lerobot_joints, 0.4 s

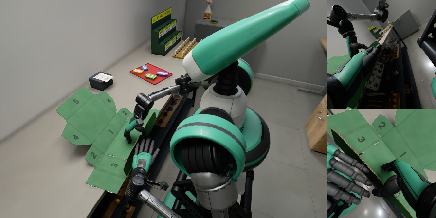R joints 57 29 -69 118 46 -94 56, 363 2 886, -32 -10 -94, 88 34 -34, 79, tips 18 8 125, 21 103 125, 4 100 126, -12 107 121, -28 104 102. L joints -28 20 4 133 79 -68 -72, 274 88 847, 16 -47 -87, -25 84 -49, 30, tips 56 -104 74, 27 -144 97, 4 -153 102, -18 -145 98, -41 -121 87. Torso joints 274. Base. Camera 27 545 1594, 28 -72 -63, -92 -39 3
{"right_j1.pos": 57.0, "right_j2.pos": 28.8, "right_j3.pos": -69.2, "right_j4.pos": 117.8, "right_j5.pos": 46.2, "right_j6.pos": -94.4, "right_j7.pos": 56.2, "right_grip.pos": 82, "right_thumb_x.pos": 18.1, "right_thumb_y.pos": 7.8, "right_thumb_z.pos": 124.8, "right_index_x.pos": 20.9, "right_index_y.pos": 102.6, "right_index_z.pos": 125.2, "right_middle_x.pos": 4.0, "right_middle_y.pos": 100.1, "right_middle_z.pos": 125.8, "right_ring_x.pos": -12.4, "right_ring_y.pos": 106.6, "right_ring_z.pos": 121.1, "right_little_x.pos": -28.1, "right_little_y.pos": 104.4, "right_little_z.pos": 102.2, "left_j1.pos": -28.5, "left_j2.pos": 19.8, "left_j3.pos": 3.7, "left_j4.pos": 132.6, "left_j5.pos": 79.3, "left_j6.pos": -68.0, "left_j7.pos": -71.6, "left_grip.pos": 31, "left_thumb_x.pos": 56.0, "left_thumb_y.pos": -103.8, "left_thumb_z.pos": 74.5, "left_index_x.pos": 26.5, "left_index_y.pos": -143.7, "left_index_z.pos": 97.1, "left_middle_x.pos": 4.5, "left_middle_y.pos": -153.5, "left_middle_z.pos": 102.0, "left_ring_x.pos": -17.9, "left_ring_y.pos": -144.7, "left_ring_z.pos": 97.6, "left_little_x.pos": -40.5, "left_little_y.pos": -121.4, "left_little_z.pos": 87.1, "t1.pos": 273.7, "forward.pos": 0.0, "left.pos": 0.0, "turn_left.pos": 0.0}

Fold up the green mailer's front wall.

{"right_j1.pos": 56.6, "right_j2.pos": 28.4, "right_j3.pos": -69.4, "right_j4.pos": 115.7, "right_j5.pos": 47.4, "right_j6.pos": -94.1, "right_j7.pos": 55.2, "right_grip.pos": 91, "right_thumb_x.pos": 18.1, "right_thumb_y.pos": 8.0, "right_thumb_z.pos": 124.8, "right_index_x.pos": 21.1, "right_index_y.pos": 106.7, "right_index_z.pos": 123.6, "right_middle_x.pos": 3.8, "right_middle_y.pos": 118.3, "right_middle_z.pos": 123.3, "right_ring_x.pos": -12.5, "right_ring_y.pos": 106.7, "right_ring_z.pos": 121.0, "right_little_x.pos": -28.2, "right_little_y.pos": 104.3, "right_little_z.pos": 102.2, "left_j1.pos": -40.0, "left_j2.pos": 18.5, "left_j3.pos": 8.3, "left_j4.pos": 134.6, "left_j5.pos": 83.5, "left_j6.pos": -67.4, "left_j7.pos": -80.8, "left_grip.pos": 31, "left_thumb_x.pos": 56.0, "left_thumb_y.pos": -103.8, "left_thumb_z.pos": 74.4, "left_index_x.pos": 26.5, "left_index_y.pos": -143.7, "left_index_z.pos": 97.2, "left_middle_x.pos": 3.9, "left_middle_y.pos": -153.7, "left_middle_z.pos": 101.9, "left_ring_x.pos": -17.9, "left_ring_y.pos": -144.2, "left_ring_z.pos": 97.6, "left_little_x.pos": -40.6, "left_little_y.pos": -122.3, "left_little_z.pos": 85.6, "t1.pos": 273.5, "forward.pos": 0.0, "left.pos": 0.1, "turn_left.pos": 0.0}
